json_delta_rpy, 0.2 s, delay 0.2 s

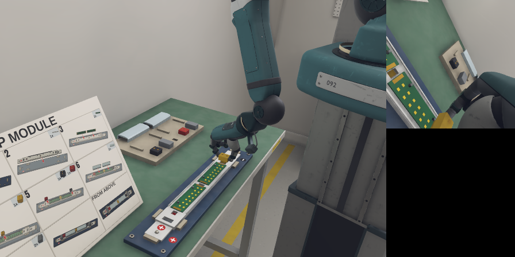R -12 -330 82, -34 -10 -94, 23 -97 2, 13, tips 15 28 124, 15 67 125, 7 45 62. Base. Camera 778 182 606, -70 -57 -43, -66 75 9

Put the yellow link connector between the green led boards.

{"arm": {"position": {"x": 3.0, "y": 0.0, "z": 0.1}, "rotation": {"roll": 0.0, "pitch": 0.3, "yaw": -0.1}, "grip": 0.00}, "base": {"forward": 35.3, "left": 0.0, "turn_left": 0.0}}
